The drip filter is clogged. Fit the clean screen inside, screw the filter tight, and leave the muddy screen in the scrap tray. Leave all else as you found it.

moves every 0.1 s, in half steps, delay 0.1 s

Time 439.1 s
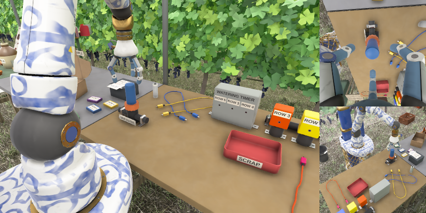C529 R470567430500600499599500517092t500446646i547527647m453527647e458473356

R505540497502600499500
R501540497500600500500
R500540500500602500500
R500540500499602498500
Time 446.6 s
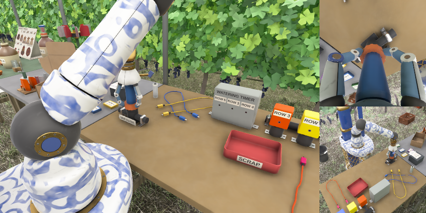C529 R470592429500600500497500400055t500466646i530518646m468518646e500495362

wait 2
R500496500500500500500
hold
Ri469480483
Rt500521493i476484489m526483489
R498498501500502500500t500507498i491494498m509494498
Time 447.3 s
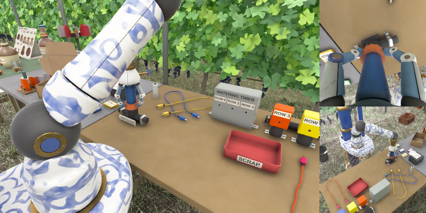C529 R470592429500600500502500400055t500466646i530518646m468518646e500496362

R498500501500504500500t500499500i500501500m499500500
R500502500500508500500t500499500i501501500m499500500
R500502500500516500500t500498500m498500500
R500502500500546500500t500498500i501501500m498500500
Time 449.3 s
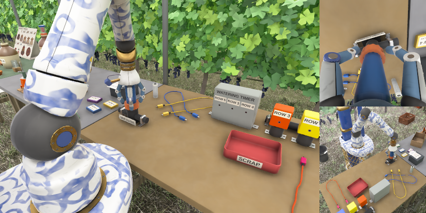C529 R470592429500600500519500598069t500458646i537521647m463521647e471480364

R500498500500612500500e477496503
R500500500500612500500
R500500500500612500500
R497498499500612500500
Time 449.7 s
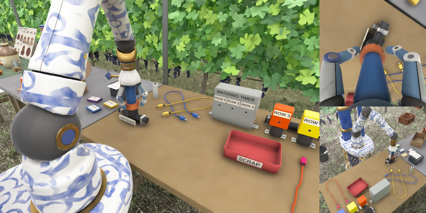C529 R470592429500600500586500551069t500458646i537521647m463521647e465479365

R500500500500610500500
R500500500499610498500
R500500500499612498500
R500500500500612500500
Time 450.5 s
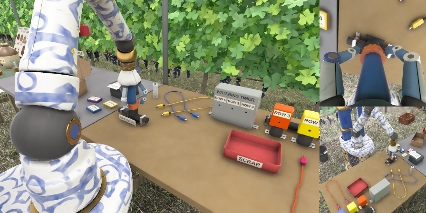C529 R470592429500600500552500415069t500458646i537521647m463521647e454479367

R500500500499604498500
R500500500499566498500
R502500499500524500500
hold
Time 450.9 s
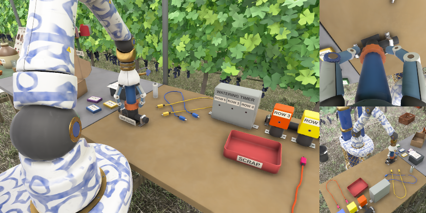C529 R470592429500600500505500400069t500458646i537521647m463521647e451479368

hold
R498498501500498500500t500503500i497499500m503499500
R500498500500494500500t500508500i493496500m508496500
R500500500500484500500t500512500i490494500m511494500
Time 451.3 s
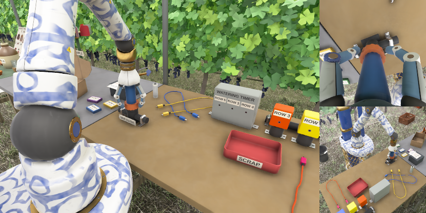C529 R470592429500600500508500400061t500462647i533519647m467519647e451479368

R500500500500472500500t500512500i490494500m511494500
R500500500500448500500t500501499i499499499m502499499
R500500500500424500500t500507498i491494497m510495497
R500500500500404500500t500513495i483490493m517490493
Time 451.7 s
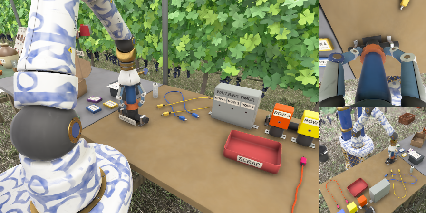C529 R470592429500600500550500414057t500464647i531518647m468518647e454479367

R500500500500394500500t500518494i478487491m522487491
R502498499500390500500
R502498499500388500500
R500498500498388501500i480487492
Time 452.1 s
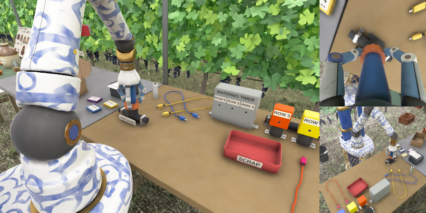C529 R470592429500600500598500478055t500465646i531519646m469517646e458479366

R500498500498388501500m522489492
R500498500500390500500e533502494
R500498500501390502500
R502498499501390502500
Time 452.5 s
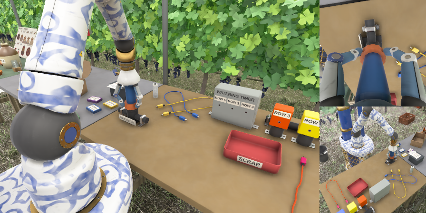C529 R470592429500600500582500557055t500464646i531518646m469518646e465479365

R500498500500390500500
R501498502500388500500
R501498502498388501500
R500498500500388500500
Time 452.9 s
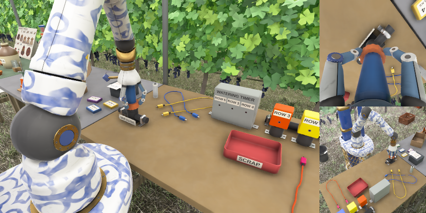C529 R470592429500600500514500599055t500464646i531518646m469518646e470480364

R500498500500388500500
R500498500500388500500
R501498502500388500500
R500498500500390500500
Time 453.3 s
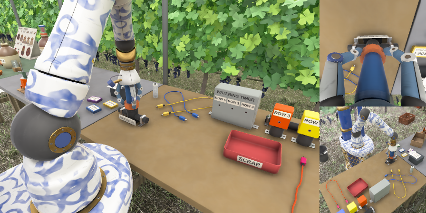C529 R470592429500600500444500583055t500464646i531518646m469518646e476482363

R500498500498390501500
R500498500498390501500e539516497
R500498500500390500500
R500498500500388500500
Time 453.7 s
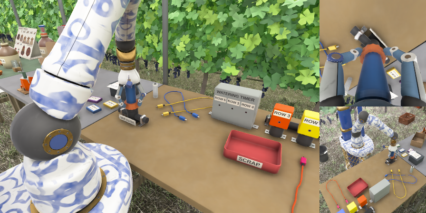C529 R470592429500600500401500516055t500464646i531518646m470518646e484485362

R500496500500388500500
R500496500500390500500
R500496500500390500500i480487492m520487492
R500496500500390500500e539528497
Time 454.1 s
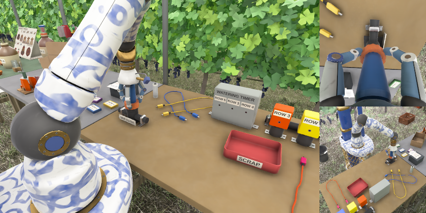C529 R470591429500600500422500437055t500464646i531518646m470518646e491489362

R501494502500388500500
R501492502500388500500
R500492500500398500500
R500492500500436500500
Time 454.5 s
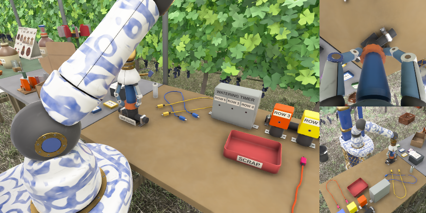C529 R470591429500600500491500400055t500465646i531518646m469518647e499495361

R501492502500476500500
hold
hold
R500494500t500512496i485489494m517491494
R500496500502504499500t500504499i495496499m506497499
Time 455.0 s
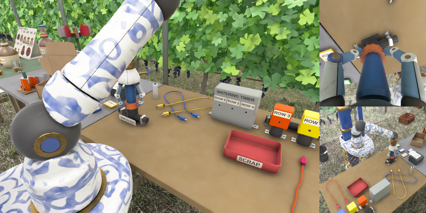C529 R470591429500600500502500400056t500465646i531519646m469518647e500496361

R500498500502508499500t500499500i501500500m499500500
R500498500500518500500t500499500i501501500m499500500
R500498500500546500500t500498500i501501500m498500500
R500500500500576500500t500498500i501501500m498500500
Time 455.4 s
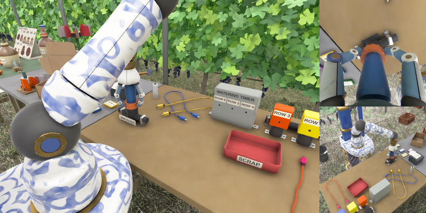C529 R470591429500600500477500403061t500462647i533520647m467520647e498494361

R500500500500598500500t500495500i504502500m495502500
R500500500500608500500e470476503
R499500498500612500500m498502500
R499500498500612500500
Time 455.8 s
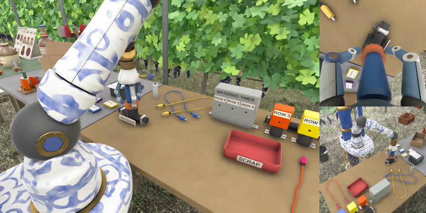C529 R470591429500600500420500440069t500458646i536521647m463521647e492489362

R500498500500612500500
R500498500500612500500
R500500500500612500500
R500500500500612500500
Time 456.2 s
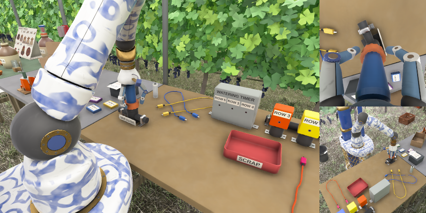C529 R470591429500600500402500519069t500458646i537521647m463522647e483484362

R502500499500610500500
R500500500500612500500
R499498498500612500500
R500498500500612500500e474492503
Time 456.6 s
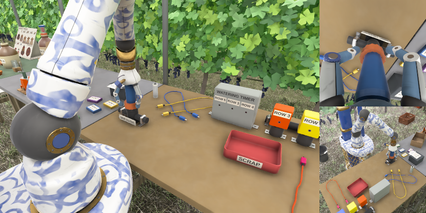C529 R470591429500600500448500586069t500458646i537522647m463522647e475481363

R500500500500612500500
R500500500500612500500
R500498500500610500500
R502500499500610500500
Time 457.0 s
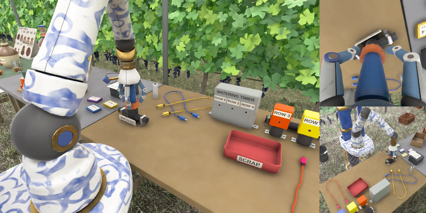C529 R470591429500600500538500592069t500458646i537522647m463522647e470480364

R500500500500612500500
R499500498499612498500
R500500500499610498500
R500500500500612500500
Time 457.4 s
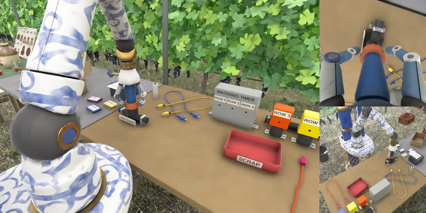C529 R470591429500600500594500534069t500458646i537522647m463522647e464479365

R500498500502612499500
R500498500502612499500
R500500500500610500500e483500502
R500500500500612500500
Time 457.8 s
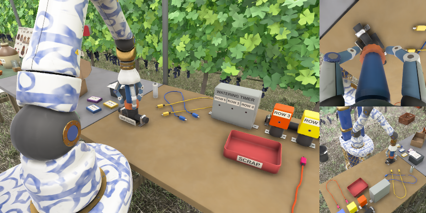C529 R470591429500600500588500453069t500458646i537522647m463522647e459478366

R502500499500612500500
R499498498499612498500
R500500500499612498500
R500500500500604500500
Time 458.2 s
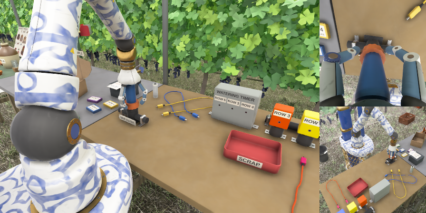C529 R470591429500600500524500403069t500458646i537522647m463522647e453479367

R500500500500564500500
R500500500500524500500
R500500500
hold
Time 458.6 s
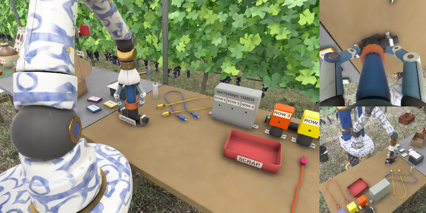C529 R470591429500600500505500400069t500458646i537521647m463522647e451479367

Rt500503500i498498500m503498499
R500498500499496498500t500508500i493496500m508495499
R500498500499494498500t500512500i490494500m511493500
R500500500500486500500t500512500i489494500m510494500
R502500499500474500500t500502499i497498499m503498499
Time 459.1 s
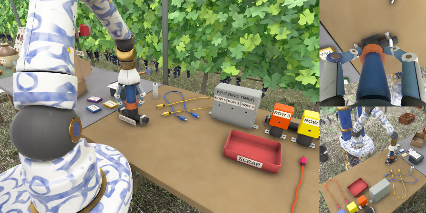C529 R470591429500600500508500400057t500464647i532519647m468519647e452479367

R501500497500448500500t500508497i489493496m512493496
R499502498500422500500t500515494i482489492m520489492
R500500500501404502500t500518494i479488491m522488491
R500498500500394500500
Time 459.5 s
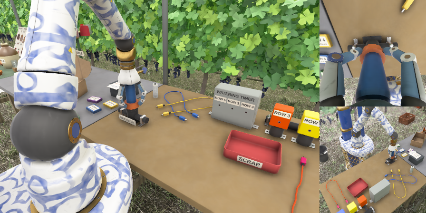C529 R470591429500600500559500419055t500465646i531518646m469518646e455478367

R502498499500390500500
R502498499500390500500
R502498499498388501500e531500495
R500498500498388501500
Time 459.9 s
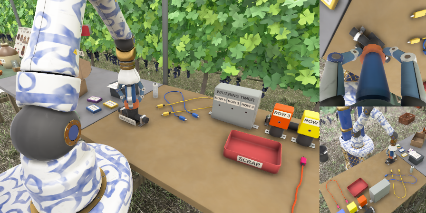C529 R470591429501600500597499478055t500465646i531518646m469517646e460478366

R500498500501388502500
R500498500501390502500
R502498499500388500500
R502498499500388500500
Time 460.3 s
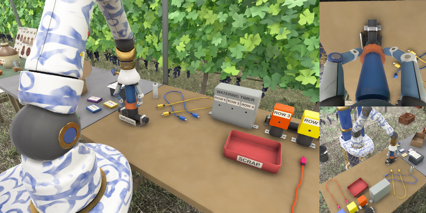C529 R470591429500600500576500566055t500465646i531518646m469517646e466479364

R500498500498390501500
R500498500498390501500
R500498500500390500500
R500498500500388500500
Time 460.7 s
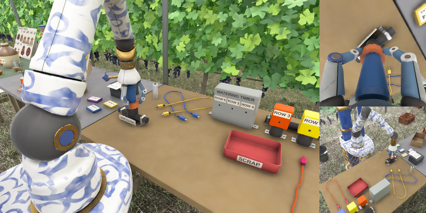C529 R470591429500600500513500599055t500465646i531518646m469517646e471480364

R500498500500390500500m522490492e536510495
R500498500500390500500
R501498502498390501500
R500498500498390501500
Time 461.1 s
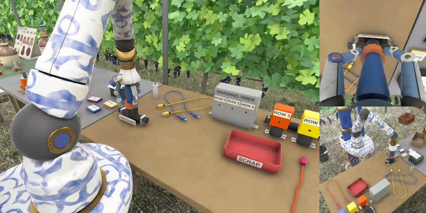C529 R470591429500600500436500577055t500465646i531518646m469518646e478482363

R500500500500388500500
R500500500500388500500
R500498500500390500500
R500498500500390500500
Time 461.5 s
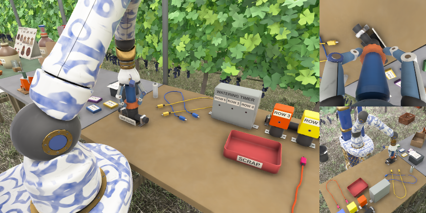C529 R470591429500600500400500495055t500465646i532518646m469518646e485485362

R500498500500388500500
R500500500498388501500e542526498
R500498500500388500500t500516495m521488492
R500496500500390500500
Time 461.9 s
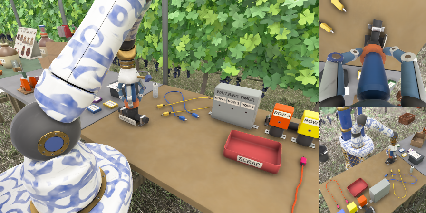C529 R470590429500600500437500422055t500465646i532518646m469518646e493490361

R500496500500392500500
R500496500500398500500
R500498500500434500500e524522498
hold
